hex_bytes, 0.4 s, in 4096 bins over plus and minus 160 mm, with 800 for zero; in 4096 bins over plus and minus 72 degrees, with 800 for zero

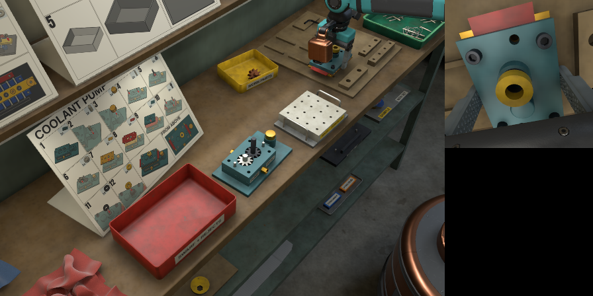R 347 918 1286, 0 100 0, 77 0 -63, 88. Camera 961, -1 72 69, 100 1 0

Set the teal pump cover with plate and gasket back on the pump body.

7F280B61D8008008004AC
